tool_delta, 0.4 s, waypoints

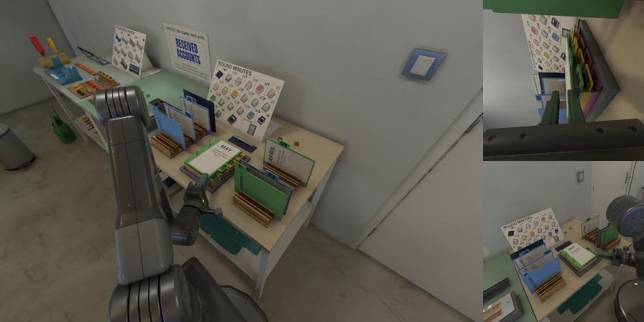R -134 608 513, 17 6 98, 10 99 -8, 12. Base. Head -44 45. Camera 1462, 0 71 71, 100 0 0

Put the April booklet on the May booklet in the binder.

R527373486505490486506 B500500500
